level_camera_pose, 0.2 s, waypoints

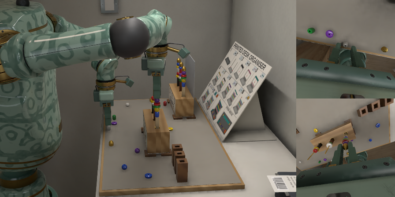R 24 400 1157, 1 100 1, -9 1 -100, 15. L -148 556 1319, 1 100 0, 8 0 -100, 28. Camera 1412, 0 34 94, 100 1 0
R506600539501600501491501400015 L463639580501600500508500400028

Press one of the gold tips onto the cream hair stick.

R506603539500600500491500400000
